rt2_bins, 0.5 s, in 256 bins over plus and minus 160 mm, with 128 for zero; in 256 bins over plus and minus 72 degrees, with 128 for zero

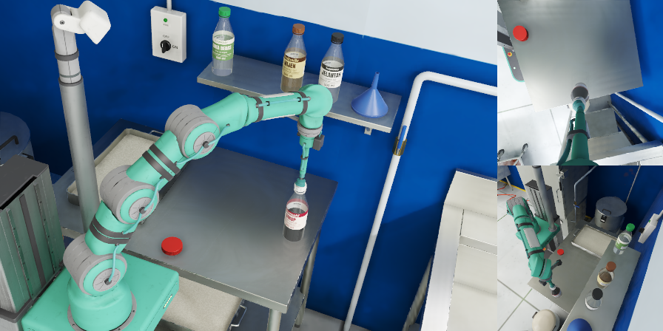R 408 552 214, 1 0 -100, 8 100 0, 0. Camera 664 -753 1365, -24 73 -64, 93 36 6

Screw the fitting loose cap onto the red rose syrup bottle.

0 128 128 126 128 128 51 255
